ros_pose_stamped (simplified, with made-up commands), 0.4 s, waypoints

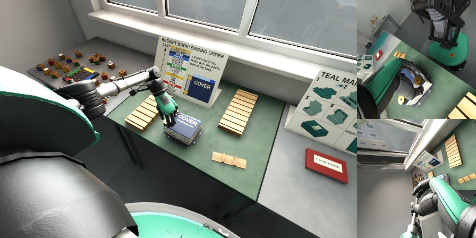R 424 -123 1337, -29 92 26, 70 38 -60, 19, tips 15 30 124, 24 64 125, 6 64 125, -10 40 66, -22 39 59. L 442 347 840, 0 1 -100, 32 95 1, 35, tips 15 -22 124, 24 -72 125, 6 -72 125, -10 -41 62, -22 -40 56. Base. Head 32 50. Camera 72 41 1443, 53 34 -78, 53 -85 -1
right_pose: {position: {x: 0.4239, y: -0.1227, z: 1.3374}, orientation: {x: -0.502, y: -0.345, z: -0.236, w: 0.757}}
right_gripper: {position: 0.0193}
right_thumb: {thumb_x: 0.0148, thumb_y: 0.0299, thumb_z: 0.1238}
right_index: {index_x: 0.0239, index_y: 0.0642, index_z: 0.1254}
right_middle: {middle_x: 0.0061, middle_y: 0.0643, middle_z: 0.1250}
right_ring: {ring_x: -0.0097, ring_y: 0.0404, ring_z: 0.0658}
right_little: {little_x: -0.0216, little_y: 0.0387, little_z: 0.0594}
left_pose: {position: {x: 0.4416, y: 0.3473, z: 0.8401}, orientation: {x: -0.163, y: -0.987, z: -0.007, w: 0.002}}
left_gripper: {position: 0.0354}
left_thumb: {thumb_x: 0.0154, thumb_y: -0.0218, thumb_z: 0.1237}
left_index: {index_x: 0.0240, index_y: -0.0723, index_z: 0.1249}
left_middle: {middle_x: 0.0065, middle_y: -0.0720, middle_z: 0.1248}
left_ring: {ring_x: -0.0102, ring_y: -0.0407, ring_z: 0.0618}
left_little: {little_x: -0.0217, little_y: -0.0399, little_z: 0.0557}
base: {forward: 0.0000, left: 0.0000, turn_left: 0.000}
head: {pan: 0.559, tilt: 0.877}

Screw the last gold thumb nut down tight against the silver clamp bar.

right_pose: {position: {x: 0.4239, y: -0.1227, z: 1.3375}, orientation: {x: -0.502, y: -0.345, z: -0.236, w: 0.757}}
right_gripper: {position: 0.0190}
right_thumb: {thumb_x: 0.0150, thumb_y: 0.0302, thumb_z: 0.1239}
right_index: {index_x: 0.0238, index_y: 0.0640, index_z: 0.1254}
right_middle: {middle_x: 0.0061, middle_y: 0.0641, middle_z: 0.1250}
right_little: {little_x: -0.0213, little_y: 0.0387, little_z: 0.0593}
left_pose: {position: {x: 0.4408, y: 0.3469, z: 0.8437}, orientation: {x: -0.163, y: -0.987, z: -0.007, w: 0.003}}
left_gripper: {position: 0.0398}
left_thumb: {thumb_x: 0.0156, thumb_y: -0.0191, thumb_z: 0.1246}
left_index: {index_x: 0.0241, index_y: -0.0742, index_z: 0.1257}
left_middle: {middle_x: 0.0065, middle_y: -0.0735, middle_z: 0.1257}
left_ring: {ring_x: -0.0102, ring_y: -0.0405, ring_z: 0.0654}
left_little: {little_x: -0.0217, little_y: -0.0400, little_z: 0.0580}
base: {forward: -0.0001, left: 0.0000, turn_left: 0.000}
